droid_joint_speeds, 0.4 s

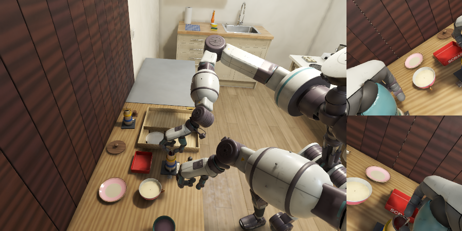R joints -40 126 50 124 41 -65 110, 706 -241 128, 13 6 -99, 93 -36 10, 9, tips 24 37 133, 26 79 135, 9 54 91. L joints 140 35 -117 116 63 -54 74, 707 10 201, 0 0 -100, -94 34 0, 27, tips 21 -25 153, 22 -91 155, 9 -54 92. Torso joints 427. Camera 936 414 900, -26 -75 -61, -95 30 4

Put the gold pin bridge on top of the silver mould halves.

[0.23, 0.07, 0.02, -0.07, 0.50, -0.08, -0.33, 0.92, 0.000, 0.000, 0.000, 0.000, 0.000, 0.000, 0.000, 0.000, 0.000, 0.00, 0.00, 0.00, 0.00, 0.00, 0.00, 0.00, 0.77, 0.000, 0.000, 0.000, 0.000, 0.000, 0.000, 0.000, 0.000, 0.000, 0.000]
